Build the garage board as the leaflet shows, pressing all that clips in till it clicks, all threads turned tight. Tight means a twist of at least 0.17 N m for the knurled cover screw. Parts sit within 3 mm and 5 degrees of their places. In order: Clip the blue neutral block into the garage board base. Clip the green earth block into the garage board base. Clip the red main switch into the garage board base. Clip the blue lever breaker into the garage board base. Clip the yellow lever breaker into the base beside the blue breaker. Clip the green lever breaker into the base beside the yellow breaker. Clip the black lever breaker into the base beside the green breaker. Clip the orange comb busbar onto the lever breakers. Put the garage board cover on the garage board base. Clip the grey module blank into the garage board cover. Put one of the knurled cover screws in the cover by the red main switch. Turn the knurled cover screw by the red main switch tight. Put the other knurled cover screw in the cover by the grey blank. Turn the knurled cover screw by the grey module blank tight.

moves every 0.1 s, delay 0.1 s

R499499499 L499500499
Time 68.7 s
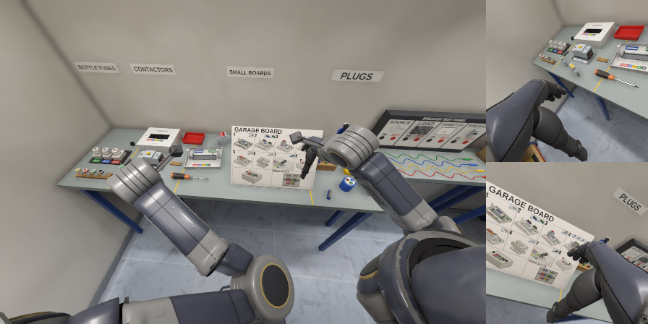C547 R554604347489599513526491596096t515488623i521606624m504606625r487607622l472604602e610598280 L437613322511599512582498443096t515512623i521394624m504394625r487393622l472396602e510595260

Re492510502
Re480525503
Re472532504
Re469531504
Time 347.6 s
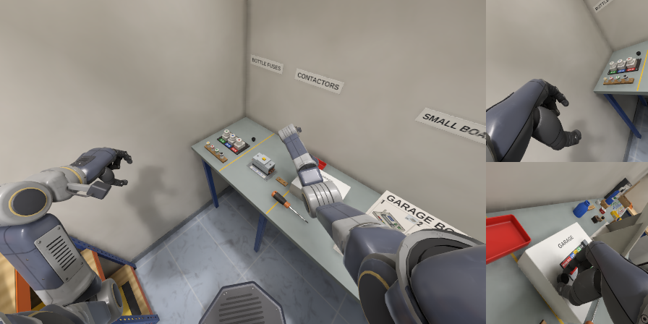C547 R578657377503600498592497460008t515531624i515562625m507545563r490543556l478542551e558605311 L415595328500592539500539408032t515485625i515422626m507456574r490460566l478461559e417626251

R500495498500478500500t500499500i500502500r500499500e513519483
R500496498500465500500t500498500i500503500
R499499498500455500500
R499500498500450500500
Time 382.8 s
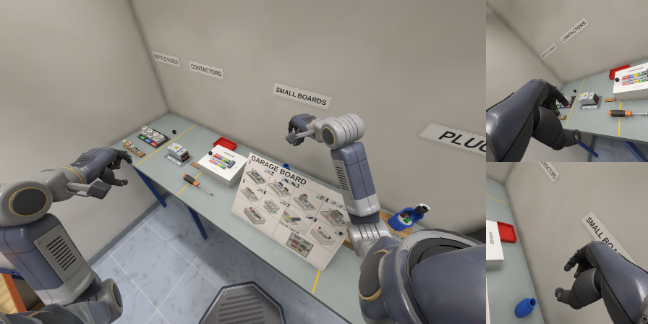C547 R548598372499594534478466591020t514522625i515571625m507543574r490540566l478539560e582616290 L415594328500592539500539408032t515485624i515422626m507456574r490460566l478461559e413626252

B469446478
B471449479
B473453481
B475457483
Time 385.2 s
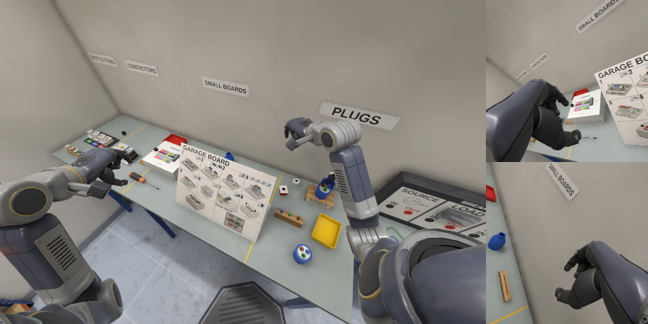C547 R545603371498594535465467588020t514522625i515571625m507543574r490540566l478539560e586617286 L415594328500592539500539408032t515485625i515422626m507456574r490460566l478461559e417626252

R486522497500482495500
R486522496500482495500
R486521496500482495500
R487521497499482496500
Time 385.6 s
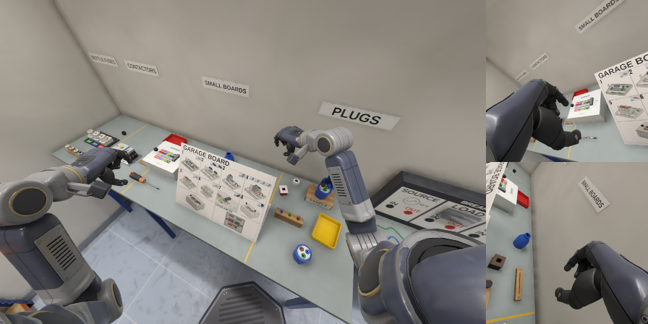C547 R539612370496594534440471575020t514522625i515571625m507543574r490540566l478539560e586620282 L415595328500592539500539408032t515485625i515422626m507456574r490460566l478461559e417626252

R487521497498482496500
R487520497498482496500
R486520497497482497500e504493508
R486520498496482497500
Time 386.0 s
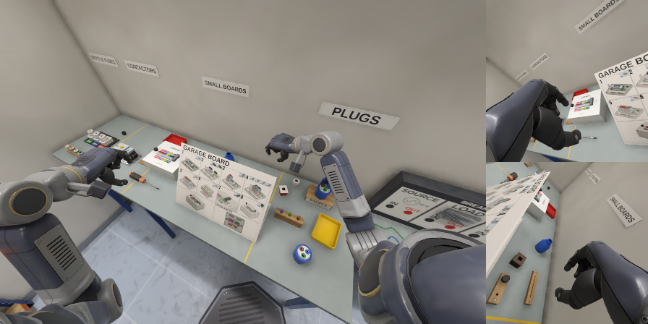C547 R533622369494595529421477556020t514522625i515571625m507543574r490540566l478539560e586620282 L415594328500592539500539408032t515485625i515422626m507456574r490460566l478461559e417626252

R487519498496483496500
R487519497495483496500
R488518498494483497500
R488518498494483497500
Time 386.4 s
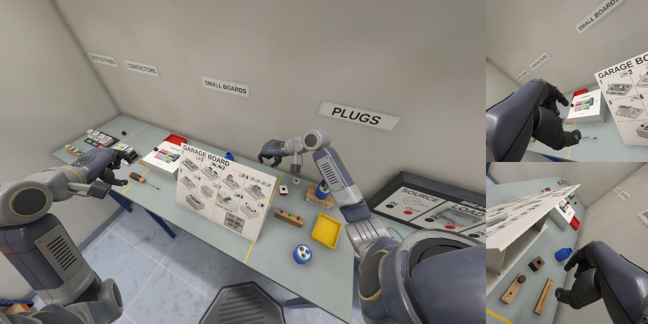C547 R527631368492598520407486535020t514522625i515571625m507543574r490540566l478539560e587616288 L415595328500592539500539408032t515485624i515422626m507456574r490460566l478461559e417626252

R488518498494483497500
R488519498493483497500
R488521498493483497500
R488529498494484497500
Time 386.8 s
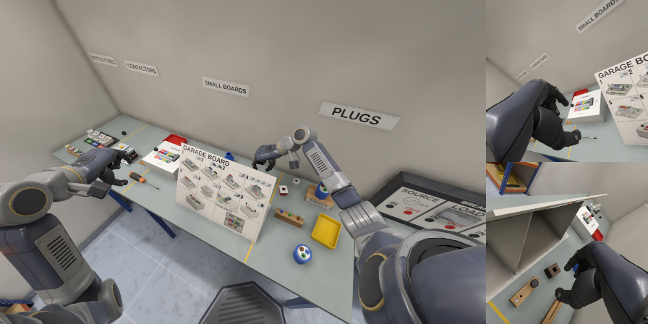C547 R521641367494600507400493507020t514522625i515571625m507543574r490540566l478539560e583610299 L415595328500592539500539408032t515485625i515422626m507456574r490460566l478461559e417626251

R488538498494486497500
R492542499496490498500
R497541499e489502504
R500533498500499500500
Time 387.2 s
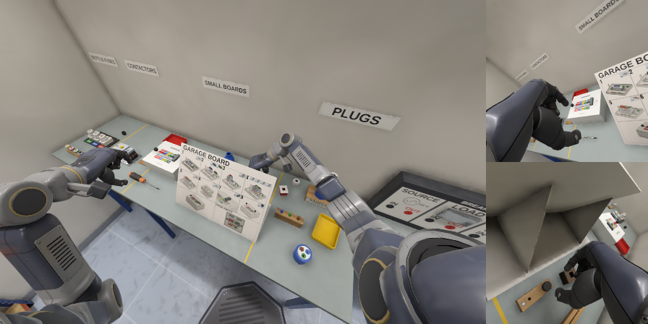C547 R517657367496600500400496492020t514522625i515571625m507543574r490540566l478539560e577609303 L416595328500592539500539408032t515485625i515422626m507456574r490460566l478461559e418626251

R501522498
R500511499
hold
hold
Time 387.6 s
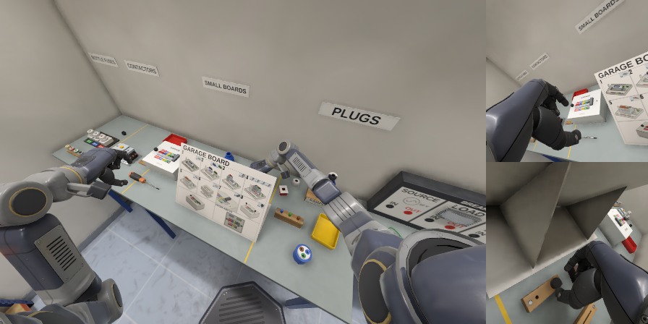C547 R517665367496600500400496492020t514522625i515571625m507543574r490540566l478539560e575610302 L415595328500592539500539408032t515485624i515422626m507456574r490460566l478461559e417627251

hold
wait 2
R501507499
R502514499
R501516499
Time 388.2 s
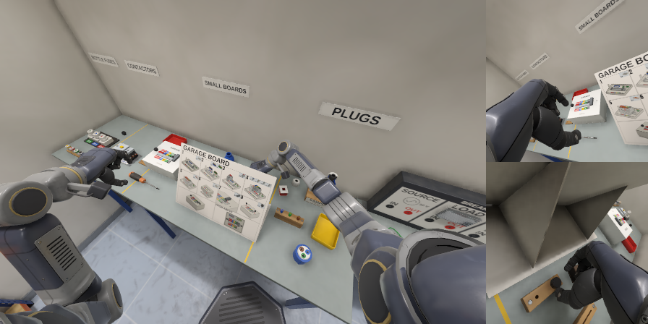C547 R517666367496600500400496492020t514522625i515571625m507543574r490540566l478539560e574610302 L416595328500592539500539408032t515485625i515422626m507456574r490460566l478461559e417626251

R500513499
R500507499
R501501499500500500500
R501499499
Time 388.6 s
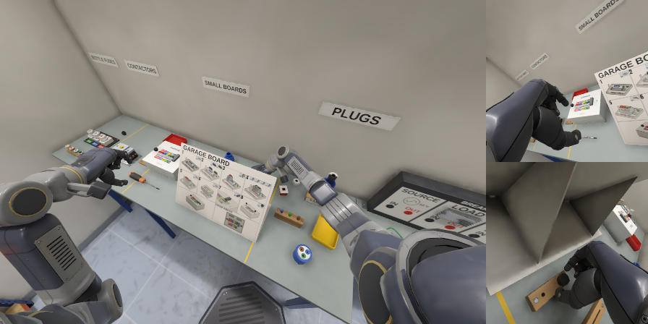C547 R518672367496600500400496492020t514522625i515571625m507543574r490540566l478539560e573611302 L416595328500592539500539408032t515485624i515422626m507456574r490460566l478461559e417626251

hold
Rt501505500i500496500
Rt501506500i500495500
hold
Rt500505500i500495500
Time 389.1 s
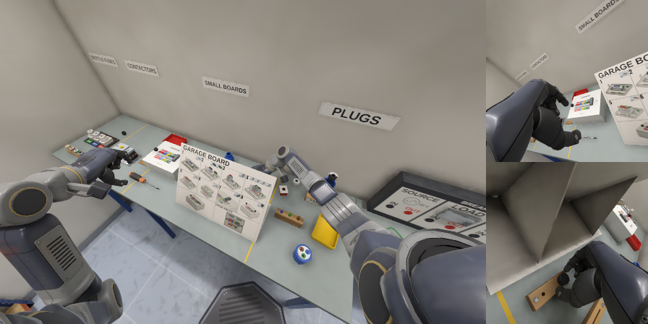C547 R518672367496600500400496492015t515526625i515568625m507543574r490540566l478539560e572611302 L416595328500592539500539408032t515485625i515422626m507456574r490460566l478461559e417626251

Rt500504500i500495500
Rt500504500i500495500
Rt500501499i500498499
Rt500506498i501494498m500500499r500500499l501500499
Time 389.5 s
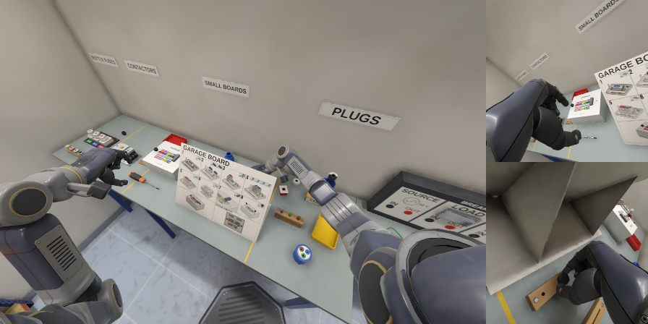C547 R518672367496600500400496492009t515530625i515564626m507543574r490540566l478539560e572611302 L416595328500592539500539408032t515485625i515422626m507456574r490460566l478461559e417626251

Rt501511497i502490497m500500497r500500497l501500497
Rt501513496i502488496
Rm500500497r500500497l501500497
Rm500500497r500500497l501500497
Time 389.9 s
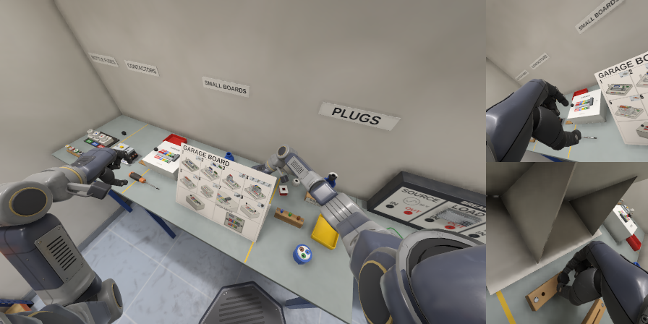C547 R518672367496600500400496492007t515531624i516563625m507543571r490540563l479539557e572611302 L416595328500592539500539408032t515485625i515422626m507456574r490460566l478461559e417626251

Rm500500497r500500497
Rm500500497r500500497l500500498
Rm500500497r500500497l500500498
R500498499
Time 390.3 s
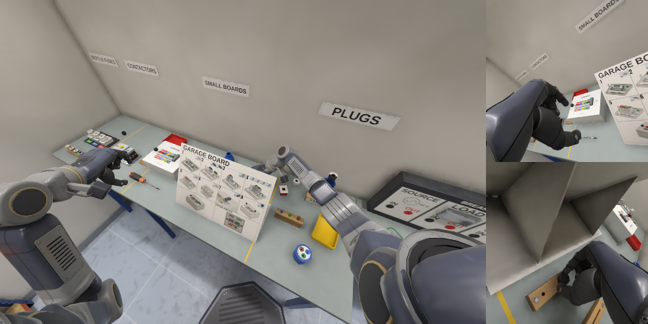C547 R518672367496600500400496492007t515531624i516563625m507544567r491540560l479539554e572611302 L416595328500592539500539408032t515485624i515422626m507456574r490460566l478461559e417626251

R500494499m500500497r500501498l500501498
R500489499
R500485499
R501481499m500501498r499501499l500501499
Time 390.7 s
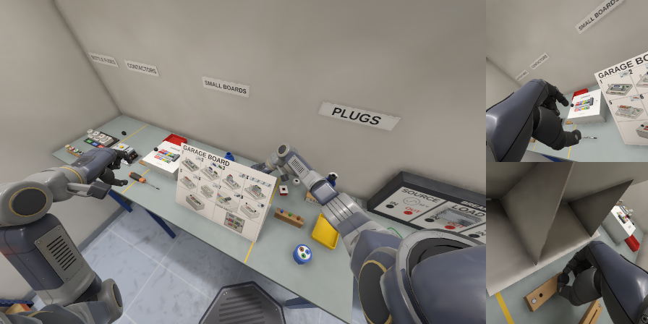C547 R518669367496600500400496492007t515531624i516563625m507544564r491540558l479540552e573611302 L416595328500592539500539408032t515485625i515422626m507456574r490460566l478461559e417626251

R501471499
R500461499e509490506
R500453499500501500500r500502499l500501499e511488507
R499447499499504500500e510487507
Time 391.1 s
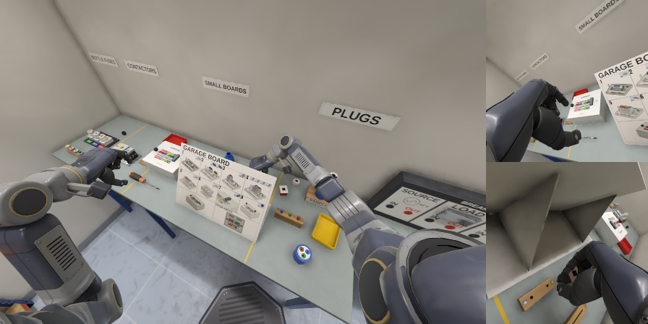C547 R518655367496600500400496492008t515531624i516563625m507545563r490541557l478541551e576609303 L416595328500592539500539408032t515485624i515422626m507456574r490460566l478461559e417626251

R498445499499509500500e510488505
R497446499500513500500
R497452498500517500500
R497457498500518500500
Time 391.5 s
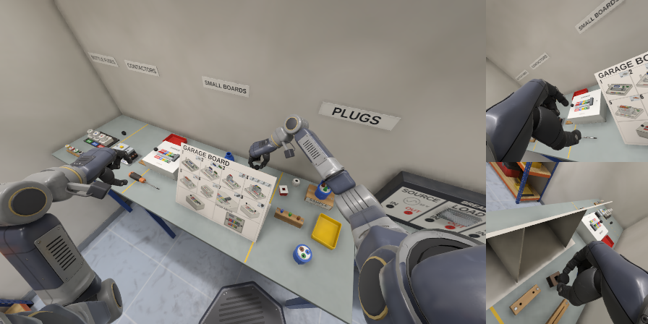C547 R516629367496600500401496511008t515531624i516563625m507545563r490543556l478542551e582603305 L416594328500592539500539408032t515485625i515422626m507456574r490460566l478461559e417626251

R497459499500519501500
R496460498500519501500
R496460498500519500500e505486508
R496461499499519500500e504482510
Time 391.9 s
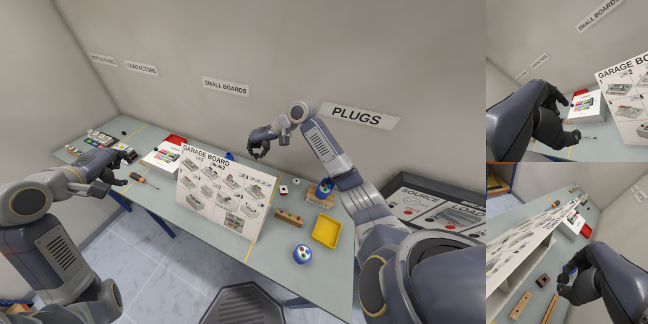C547 R515614367496600502407495536008t515531624i516563625m507545563r490543556l478542551e583601306 L416594328500592539500539408032t515485624i515422626m507456574r490460566l478461559e417626251

R496463499499518500500
R496466498500516500500
R497474498500513500500
R498482498500509500500
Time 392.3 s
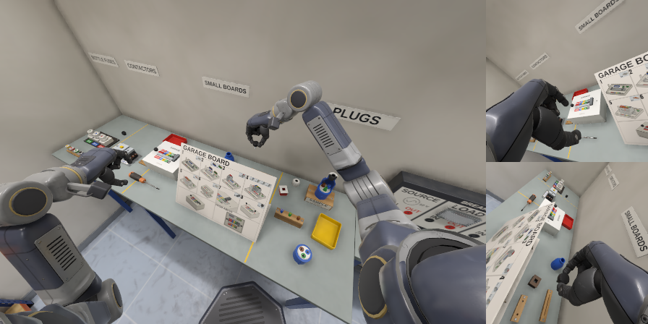C547 R513599367497600502419496558008t515531624i516563625m507545563r490543556l478542551e584594310 L416595328500592539500539408032t515485625i515422626m507456574r490460566l478461559e417626251

R499490499
hold
R501500499500500500500
hold
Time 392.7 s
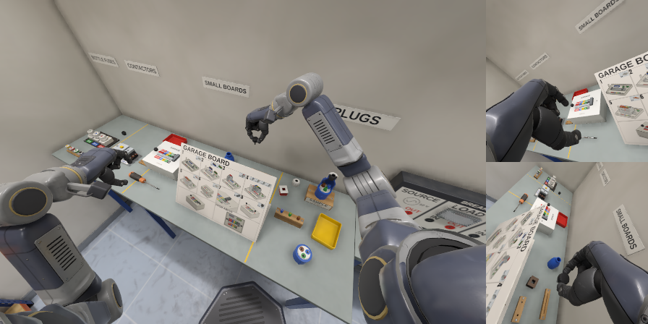C547 R513595367497600502422496563008t515531624i516563625m507545563r490543556l478542551e584591312 L416595328500592539500539408032t515485624i515422626m507456574r490460566l478461559e417626251

hold
hold
B501502499
B502507498
B505514496
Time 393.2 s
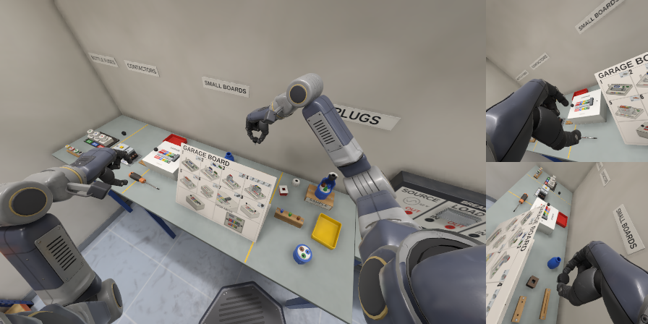C547 R513595367497600502422496563008t515531624i516563625m507545563r490543556l478542551e584591312 L415594328500592539500539408032t515485625i515422626m507456574r490460566l478461559e417626251

B507522493
B510529490
B512536489
B514543487
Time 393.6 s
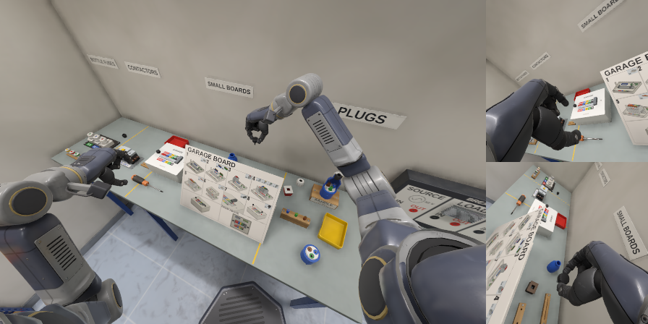C547 R513595367496600502422496563008t515531624i516563625m507545563r490543556l478542551e585591312 L415594328500592539500539408032t515485625i515422626m507456574r490460566l478461559e418626251

B516548485
B518552483
B520556482
B521561481
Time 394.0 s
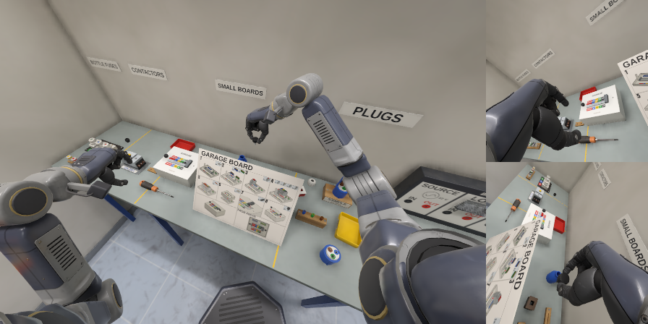C547 R513595367497600502422496563008t515531624i516563625m507545563r490543556l478542551e586591312 L415594328500592539500539408032t515485624i515422626m507456574r490460566l478461559e420626251

B522564480
B523565479
B523566479
B523566479
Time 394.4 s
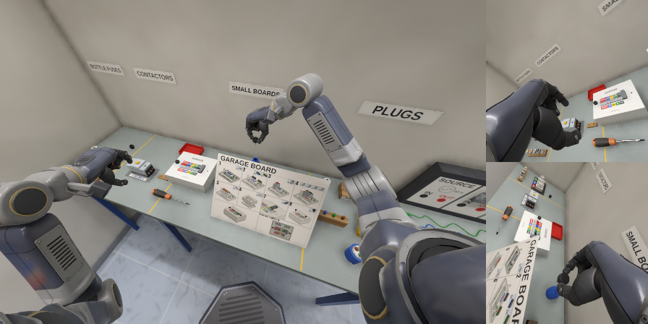C547 R513595367497600502422496563008t515531624i516563625m507545563r490543556l478542551e584591312 L416595328500592539500539408032t515485625i515422626m507456574r490460566l478461559e418626252

B523566479
B522564479
B521562480
B520559481
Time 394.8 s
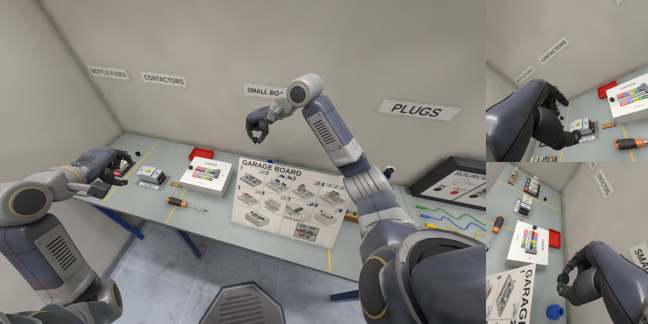C547 R513595367497600502422496563008t515531624i516563625m507545563r490543556l478542551e587591312 L416595328500592539500539408032t515485625i515422626m507456574r490460566l478461559e421626250

B519555483
B518550484
B516545486
B513539487
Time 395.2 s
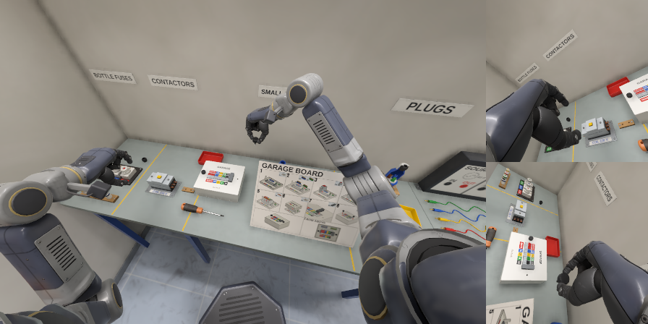C547 R513595367497600502422496563008t515531624i516563625m507545563r490543556l478542551e587591312 L416595328500592539500539408032t515485625i515422626m507456574r490460566l478461559e421626251

B511533490
B509526492
B506519494
B503511496
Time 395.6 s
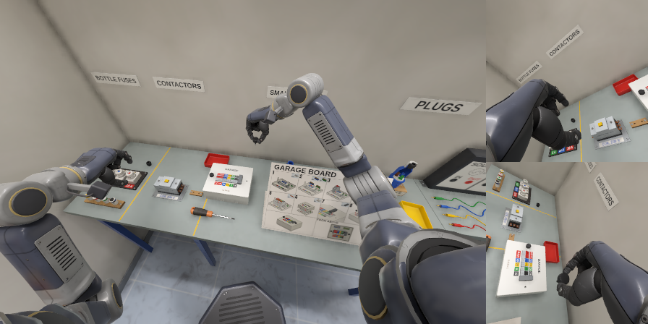C547 R514595367497600502422496563008t515531624i516563625m507545563r490543556l478542551e586591312 L416595328500592539500539408032t515485624i515422626m507456574r490460566l478461559e419626251

hold
hold
Rt502512497
hold
